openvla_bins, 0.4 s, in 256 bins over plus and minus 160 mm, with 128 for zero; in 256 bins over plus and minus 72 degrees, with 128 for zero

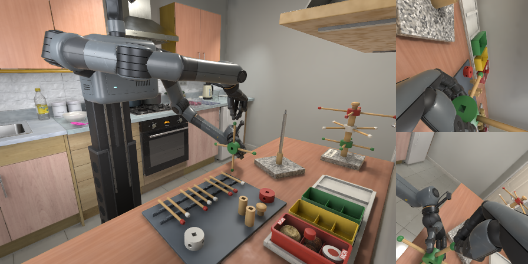R 164 -70 893, 0 95 31, 72 -21 66, 0, tips 15 39 124, 24 50 125, 6 50 124, -13 41 63. L 175 74 947, -46 1 -89, -55 -79 28, 46, tips 17 -14 123, 26 -76 125, 6 -76 124, -14 -43 56. Base. Camera 474, 0 -95 -30

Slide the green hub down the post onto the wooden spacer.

129 136 130 128 128 128 0 128 128 128 128 128 128 128 128 128 128 128 128 128 128 128 128 128 128 83 128 128 128 128 128 128 128 128 128 128 128 128 128 128 128
